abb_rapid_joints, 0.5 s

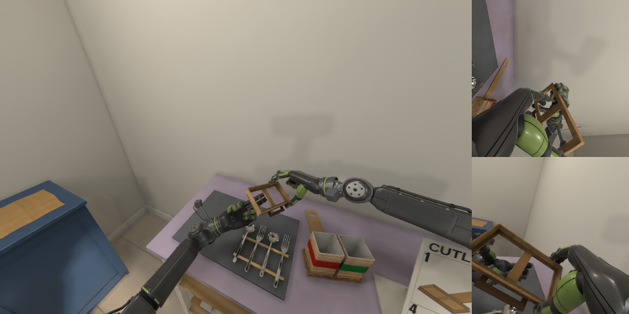R joints 85 61 -94 102 116 -17 -10, 546 -144 232, 15 56 -82, 77 45 45, 80, tips 15 1 125, 24 95 126, 6 96 126, -10 43 56, -22 42 50. L joints 25 11 -33 77 142 -49 40, 499 -43 240, -16 -59 79, -64 68 37, 96, tips 15 12 123, 24 -106 124, 7 -106 125, -10 -40 66, -21 -39 60. Torso joints 459. Camera 114 1 632, 86 3 -51, 3 -100 0
T_ROB_R: MoveAbsJ [85.1,60.6,-94.0,101.7,116.3,-17.3,-10.0], vmax, fine, tool0;
T_ROB_R: g_MoveTo 79.6;
T_ROB_R: Set_thumb [14.5,1.0,124.9];
T_ROB_R: Set_index [24.1,95.4,125.7];
T_ROB_R: Set_middle [6.4,95.7,125.6];
T_ROB_R: Set_ring [-10.1,43.5,55.5];
T_ROB_R: Set_little [-22.0,42.2,50.4];
T_ROB_L: MoveAbsJ [25.2,10.8,-32.6,76.8,141.7,-48.8,39.7], vmax, fine, tool0;
T_ROB_L: g_MoveTo 96.0;
T_ROB_L: Set_thumb [14.8,12.0,122.8];
T_ROB_L: Set_index [23.6,-106.1,124.0];
T_ROB_L: Set_middle [6.5,-106.3,125.5];
T_ROB_L: Set_ring [-9.9,-40.1,66.0];
T_ROB_L: Set_little [-21.0,-39.1,59.6];
Set_torso [459.0];

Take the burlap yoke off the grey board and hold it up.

T_ROB_R: MoveAbsJ [85.0,60.6,-93.9,101.7,116.4,-17.3,-10.1], vmax, fine, tool0;
T_ROB_R: g_MoveTo 64.7;
T_ROB_R: Set_thumb [15.5,19.0,124.9];
T_ROB_R: Set_index [23.1,84.4,126.7];
T_ROB_R: Set_middle [6.2,86.4,125.5];
T_ROB_R: Set_ring [-10.2,43.7,55.4];
T_ROB_R: Set_little [-21.6,42.2,50.3];
T_ROB_L: MoveAbsJ [25.2,9.4,-32.6,76.4,142.0,-49.0,39.4], vmax, fine, tool0;
T_ROB_L: Set_thumb [14.8,12.1,122.7];
T_ROB_L: Set_index [23.5,-106.3,124.6];
T_ROB_L: Set_middle [6.5,-106.4,125.5];
T_ROB_L: Set_ring [-10.0,-40.0,65.6];
T_ROB_L: Set_little [-20.7,-39.1,59.6];
